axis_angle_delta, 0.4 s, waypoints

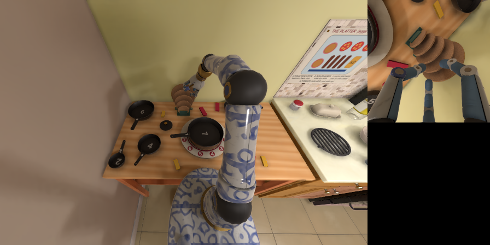R 665 103 208, 32 29 -90, 89 24 40, 39, tips 0 -15 147, 29 17 147, -29 17 147. Base. Head 0 52. Camera 16 151 707, 62 0 -78, 0 -100 0

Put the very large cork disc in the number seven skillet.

position: 8.4 -0.7 0.0; rotation: 0.68 0.16 -0.71 27.1; gripper: 3.9; thumb: 0.0 -0.1 0.0; index: 0.0 0.0 0.0; middle: -0.1 0.0 0.0
base: 0.0 0.0 0.0
